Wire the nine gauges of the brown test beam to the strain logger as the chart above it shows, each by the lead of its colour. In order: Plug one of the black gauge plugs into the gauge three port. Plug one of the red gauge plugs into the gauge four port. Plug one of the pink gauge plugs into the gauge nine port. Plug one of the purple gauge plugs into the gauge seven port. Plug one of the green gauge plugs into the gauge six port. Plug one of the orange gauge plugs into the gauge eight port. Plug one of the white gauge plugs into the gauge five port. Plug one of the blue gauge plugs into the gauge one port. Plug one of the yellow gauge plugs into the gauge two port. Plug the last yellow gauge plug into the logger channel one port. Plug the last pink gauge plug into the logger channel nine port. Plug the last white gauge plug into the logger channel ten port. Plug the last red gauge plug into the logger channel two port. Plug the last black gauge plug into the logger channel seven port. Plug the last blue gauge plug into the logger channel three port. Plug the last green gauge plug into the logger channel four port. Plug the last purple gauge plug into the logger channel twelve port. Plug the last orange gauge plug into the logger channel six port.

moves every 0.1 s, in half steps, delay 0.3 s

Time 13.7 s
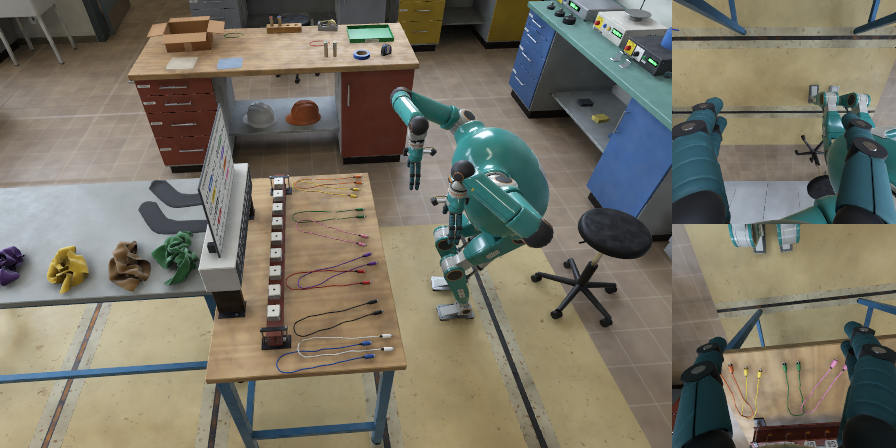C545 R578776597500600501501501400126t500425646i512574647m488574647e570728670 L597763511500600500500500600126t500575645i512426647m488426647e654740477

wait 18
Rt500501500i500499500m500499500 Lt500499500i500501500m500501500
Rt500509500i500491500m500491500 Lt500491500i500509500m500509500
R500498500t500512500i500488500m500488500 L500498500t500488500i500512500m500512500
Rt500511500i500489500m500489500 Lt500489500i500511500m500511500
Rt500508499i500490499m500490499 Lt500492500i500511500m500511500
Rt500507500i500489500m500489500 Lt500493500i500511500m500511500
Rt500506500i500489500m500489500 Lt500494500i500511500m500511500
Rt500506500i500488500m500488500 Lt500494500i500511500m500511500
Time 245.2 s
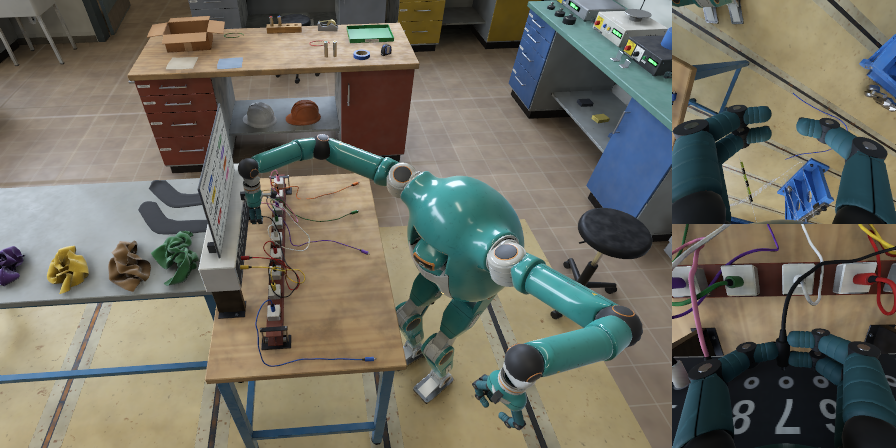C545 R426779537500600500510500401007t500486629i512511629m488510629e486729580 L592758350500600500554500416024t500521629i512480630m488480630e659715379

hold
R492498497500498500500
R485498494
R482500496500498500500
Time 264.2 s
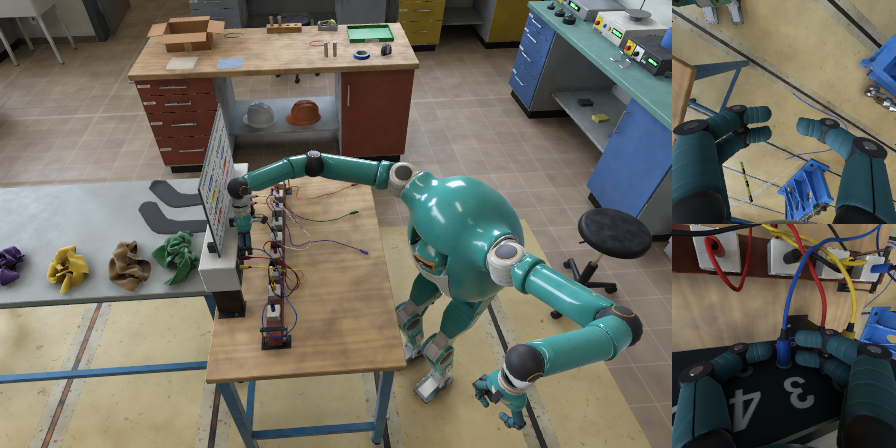C545 R422778496503595468517468407025t500479629i512520630m488521630e479733560 L593758350500600500554500416024t500521629i512480630m488480630e659715379

R518426545m500498500 L471524581500522500500
R532418565502496500500 L464530602500530500500
R543432582506490501500 L461532612500538500500
R552456592510486501500 L461532610502542500500
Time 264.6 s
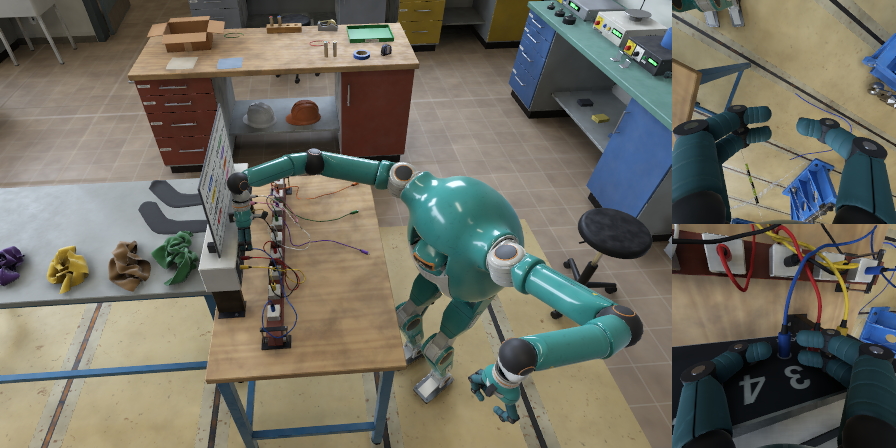C545 R423771500503595468517468407024t500479630i512520630m488521630e480729564 L589760358500600500548500412024t500521629i512480630m488480630e659715379

R560480597514484502500e543472582 L459534610502548500500
R564494597516480502500 L459532610502550500500
R565500602520476503500 L461532612502554500500
R563502599522474505500 L461532610502556500500e413518470
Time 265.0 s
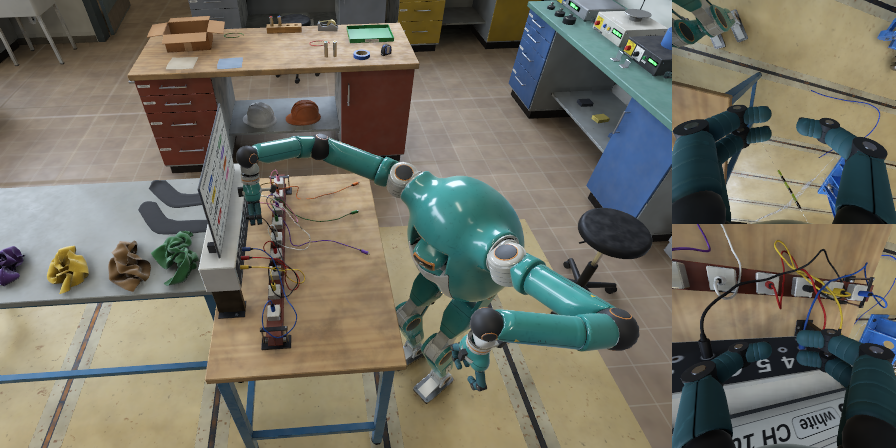C545 R433758518503596473524473407024t500479630i512520630m488520630e488722582 L581768383500600499520499402024t500521629i512480630m488480630e653716375

R559500591520474505500 L461532608502558500500e394518476
R554500582520474505500 L462532606502562500500
R542500564516478504500 L464530602502562500500
R532500547512482504500 L465528598502562500500
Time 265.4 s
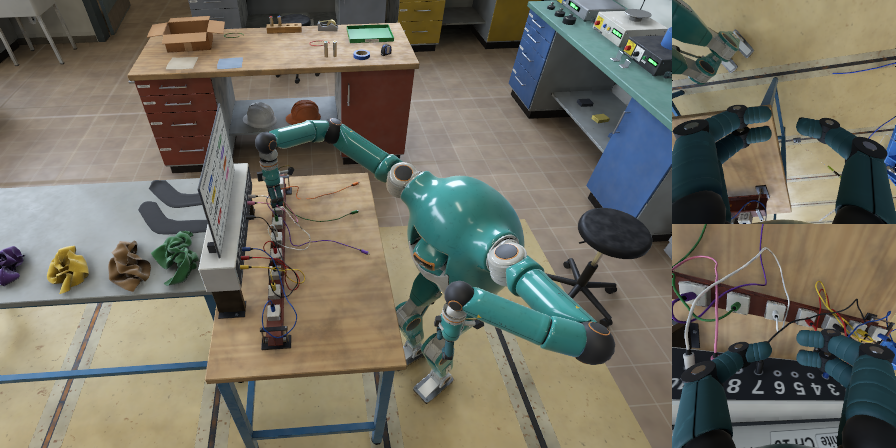C545 R448758541503599488542488410024t500479630i512520630m488520630e501718598 L572775407501600499478500402024t500521629i512480630m488480630e633720369

R517502524508490501500 L467528593502562500500
L470528587502560502500
L471526585500560502500e386522537
R500500500 L471524585500562500500e389522548
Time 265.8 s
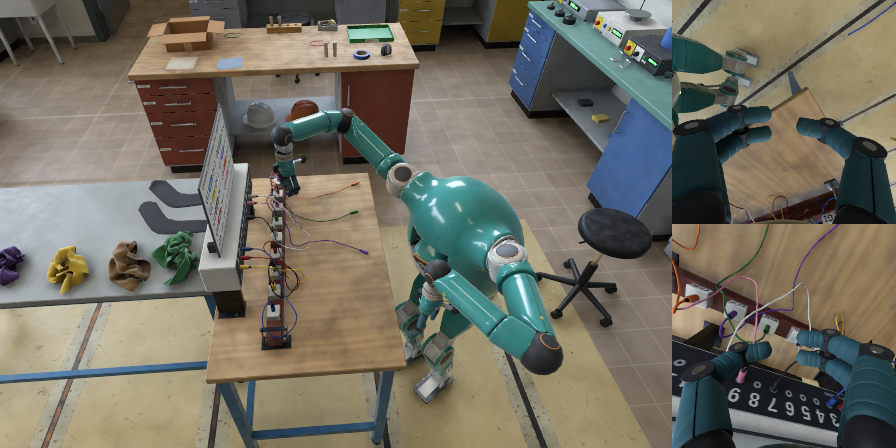C545 R456758554500600499555499417024t500479630i512520630m488520630e509715604 L564782429501600500435500424024t500521629i512480630m488480630e603727369

R500500502 L471524583502562500500e400524553
L473526579502560500500e412524557
L474526575500560502500
L475528569500560502500
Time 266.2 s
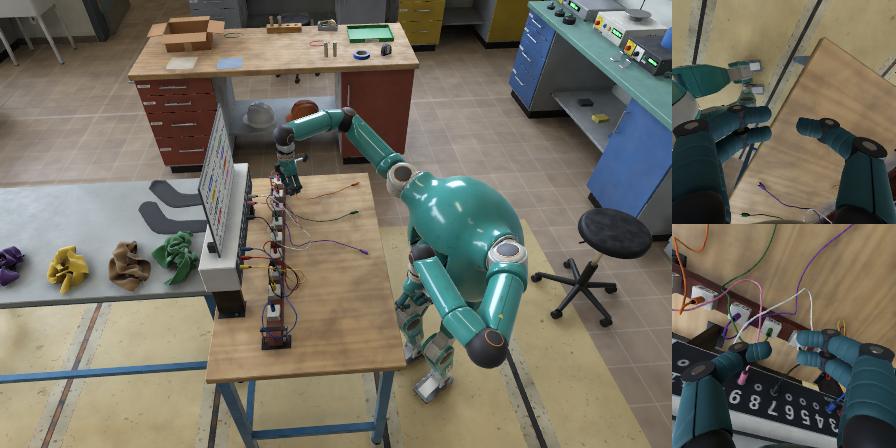C545 R456758554501600500555499417024t500479630i512520630m488520630e509715604 L558787448501600499408500461024t500521629i512480630m488480630e579733380

L480530560502556500500
L483530548502548500500
L488532533500534500500
L493532521500518500500
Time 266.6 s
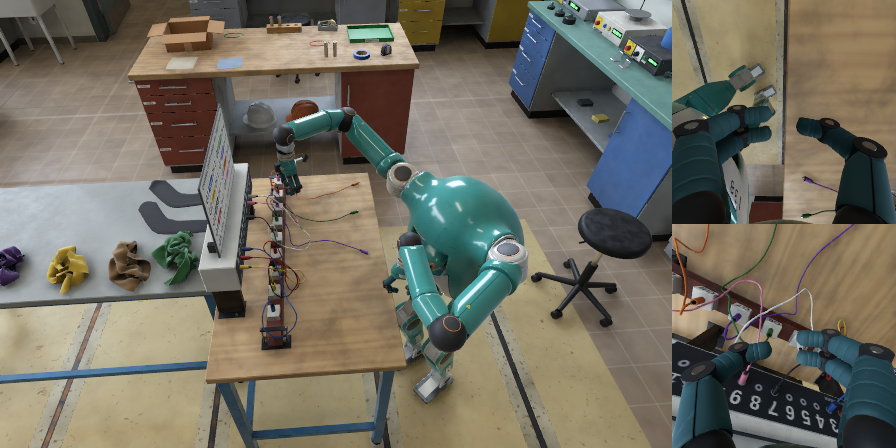C545 R456758554501600500555499417024t500479630i512520630m488520630e509714604 L552793464500600499400500507024t500521629i512480630m488480630e563738393

L497522510502508502500
hold
hold
hold
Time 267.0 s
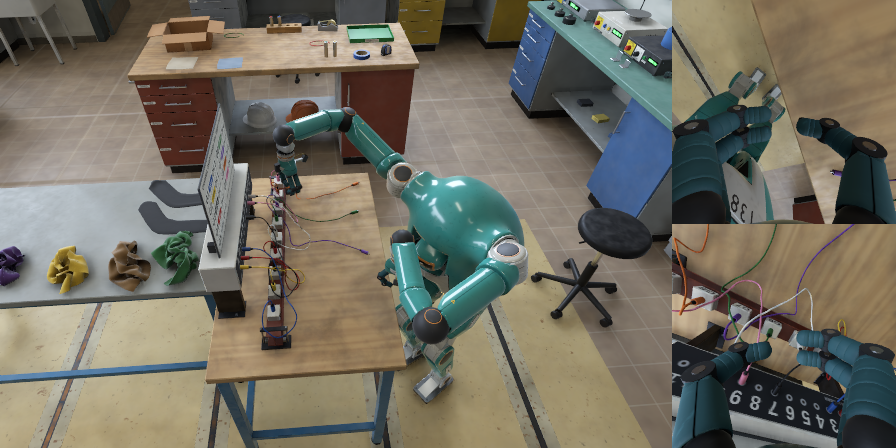C545 R456758554501600500555499417024t500479630i512520630m488520630e509714604 L550800471501600499404501528024t500521629i512480630m488480630e559742398

hold
B500499499
B500496495
B500492489
B500488482
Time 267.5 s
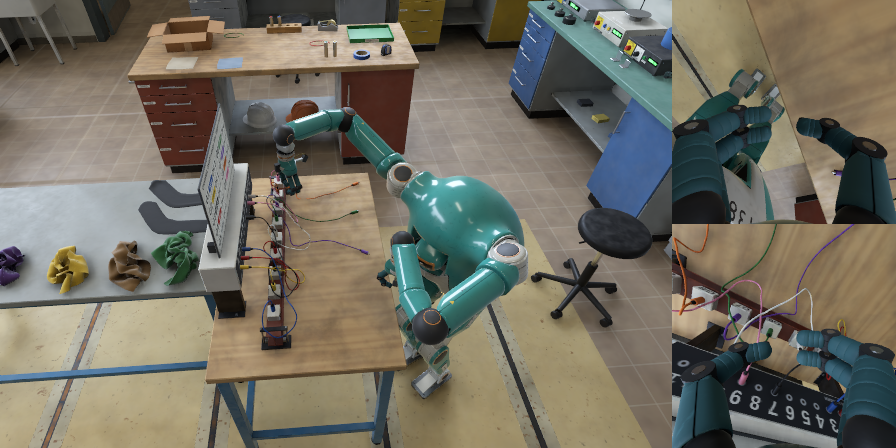C545 R456758554501600500555499417024t500479630i512520630m488520630e509714604 L550801471499600500404500529024t500521629i512480630m488480630e559743397

B500485477
B501481472
B501477467
B500474463
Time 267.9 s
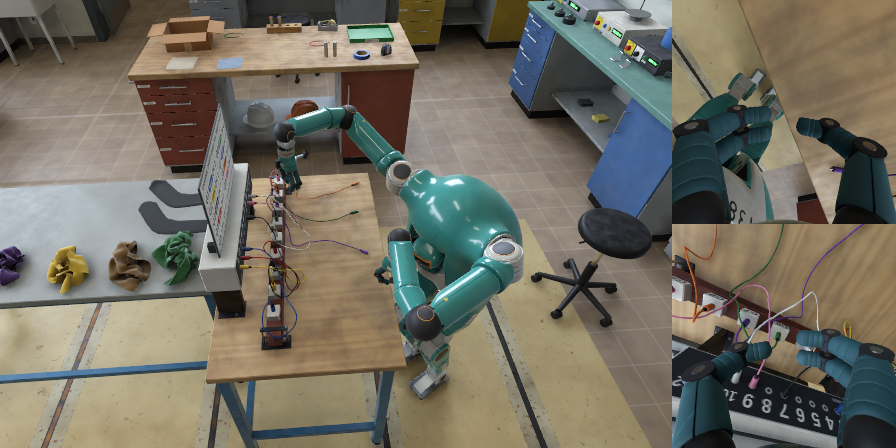C545 R456758563501600500552499414024t500479630i512520630m488520630e512714613 L546801477499600500406499533024t500521629i512480630m488480630e551743404

B500472459
B500469455
B500467452
B500465449
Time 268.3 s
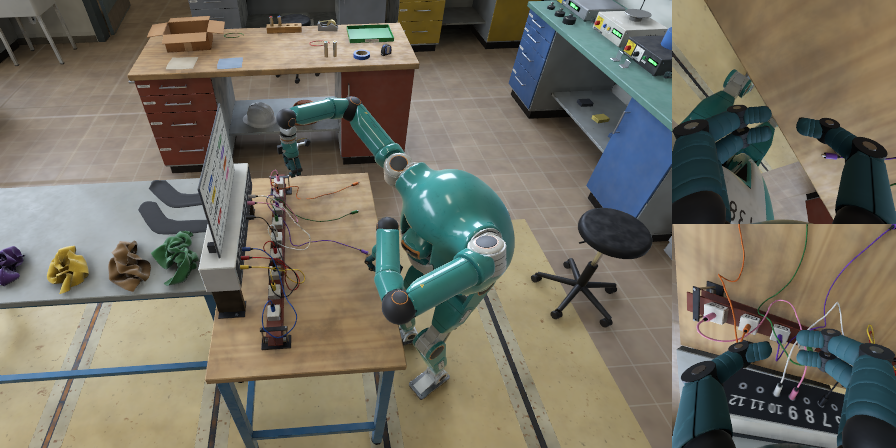C545 R457758588501600500543499410024t500479630i512520630m488520630e518714632 L537801492500600500410500543024t500521629i512480630m488480630e534743420

B500464447
B500463446
B500462445
B499462445
